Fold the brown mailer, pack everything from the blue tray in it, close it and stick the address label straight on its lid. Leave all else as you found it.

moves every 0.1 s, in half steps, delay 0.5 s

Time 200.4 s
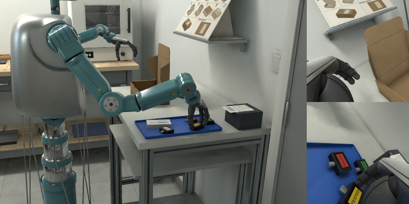C518 R546624568500600500570500571044t515516624i521575625m504576625e464595545 L462581723527588460404526492080t515501624i521406625m504406626e357569742

R433474570500510502500e466536533
R426482575500510502500e463536536
R426484575500510500500
R426484575500512500500
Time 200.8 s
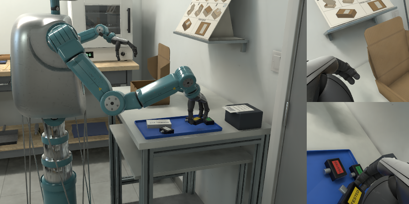C518 R545616569500600500571500571044t515516624i521575625m504575625e465594544 L462581723527588460404526492080t515501624i521406625m504406626e357569742

R426484577500512502500
R426482577500512502500e478516529
R426482577500510502500e486510516
R426482575500510500500e495504509
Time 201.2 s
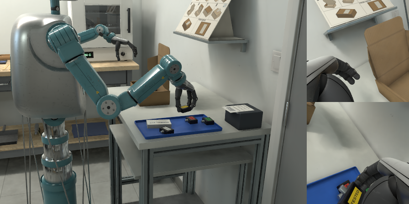C518 R532609582500600500575500566044t515516624i521575625m504575625e459600550 L462581723527588460404526492080t515501624i521406625m504406626e357569742

R426484575500512500500e503498510
R426482575502512502500e511496521
R428482577502510502500e522490527
R441488587500512502500e535480533
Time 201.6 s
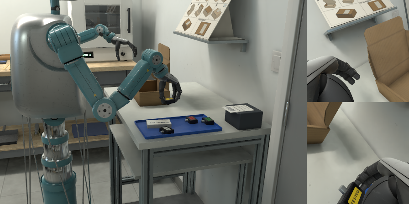C518 R516605599500600500581500559044t515516624i521575625m504575625e452605558 L462581723527588460404526492080t515501624i521406625m504406626e357569742

R459496595500514502500e545468544
R470500601500514502500e546464554
R474502605502514500500e545458564
R476500606502514500500e540452571
